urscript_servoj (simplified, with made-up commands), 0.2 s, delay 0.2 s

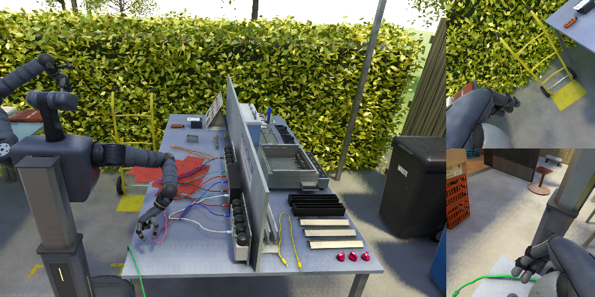R joints 58 36 127 131 -98 -74 100, -132 -393 139, -40 -6 -91, -15 99 0, 20, tips 15 29 124, 23 65 125, 6 64 124, -10 40 65, -21 39 59. L joints 129 33 -82 85 91 -99 52, 530 143 589, 0 0 -100, -100 0 0, 96, tips 15 12 123, 21 -106 124, 4 -106 125, -13 -107 122, -28 -104 102. Torso joints 761. Base. Camera -1119 -630 1081, 89 -7 -45, -6 -100 4
right: servoj([1.0038, 0.6264, 2.2123, 2.2857, -1.7059, -1.2874, 1.7392])
right: rq_move(201)
right: set_thumb([0.015, 0.029, 0.124])
right: set_index([0.023, 0.065, 0.125])
right: set_middle([0.006, 0.064, 0.124])
right: set_ring([-0.010, 0.040, 0.065])
right: set_little([-0.021, 0.039, 0.059])
left: servoj([2.2470, 0.5762, -1.4332, 1.4866, 1.5847, -1.7266, 0.9139])
left: rq_move(0)
left: set_thumb([0.015, 0.012, 0.123])
left: set_index([0.021, -0.106, 0.124])
left: set_middle([0.004, -0.106, 0.125])
left: set_ring([-0.013, -0.107, 0.122])
left: set_little([-0.028, -0.104, 0.102])
set_torso([0.761])
set_base([0.000, 0.000, 0.0000])

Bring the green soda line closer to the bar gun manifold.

right: servoj([0.9032, 0.5359, 2.5302, 2.3377, -1.3763, -1.1530, 1.5353])
right: rq_move(200)
right: set_thumb([0.015, 0.028, 0.124])
right: set_middle([0.006, 0.065, 0.125])
right: set_ring([-0.010, 0.040, 0.066])
right: set_little([-0.021, 0.039, 0.060])
left: servoj([2.2466, 0.5769, -1.4335, 1.4878, 1.5842, -1.7259, 0.9141])
